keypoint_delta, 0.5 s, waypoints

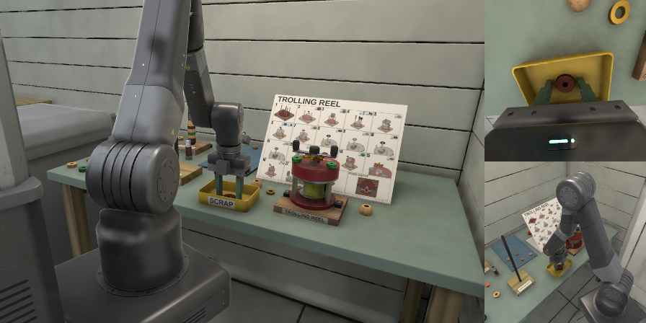R -30 400 850, 0 100 0, 90 -1 -44, 51. Base. Camera 417, 1 33 94, 100 -2 0

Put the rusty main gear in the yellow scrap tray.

R500426499500501501500501501 B500500500
